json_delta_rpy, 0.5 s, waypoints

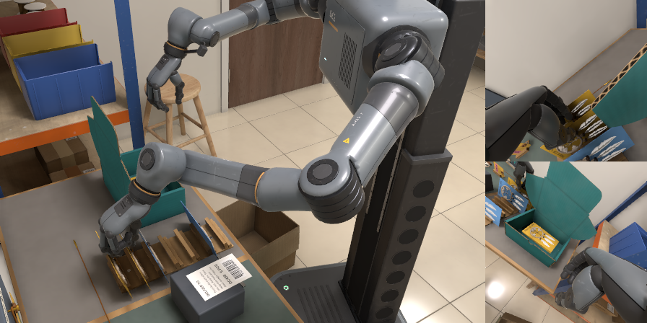R 504 -240 979, -20 -7 -98, 92 33 -21, 26, tips 17 26 124, 25 68 124, 6 68 124, -15 69 121. L 648 199 892, -5 -2 -100, -94 -33 6, 15, tips 17 -31 124, 25 -62 125, 6 -62 124, -13 -40 67. Base. Camera 567 981 1677, -18 -78 -60, -98 20 3

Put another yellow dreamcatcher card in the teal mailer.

{"right": {"position": {"x": -0.2, "y": -0.1, "z": 0.1}, "thumb": {"thumb_x": 0.0, "thumb_y": -0.3, "thumb_z": 0.0}, "index": {"index_x": -0.3, "index_y": 0.2, "index_z": 0.0}, "middle": {"middle_x": 0.0, "middle_y": -0.1, "middle_z": 0.0}, "ring": {"ring_x": -0.4, "ring_y": 0.3, "ring_z": 0.0}}, "left": {"position": {"x": -4.3, "y": -2.0, "z": -15.7}, "rotation": {"roll": 0.1, "pitch": -0.3, "yaw": 0.0}, "thumb": {"thumb_x": -0.1, "thumb_y": -0.1, "thumb_z": 0.0}, "index": {"index_x": -0.4, "index_y": 0.3, "index_z": 0.0}, "ring": {"ring_x": 0.0, "ring_y": 0.0, "ring_z": 0.1}}}
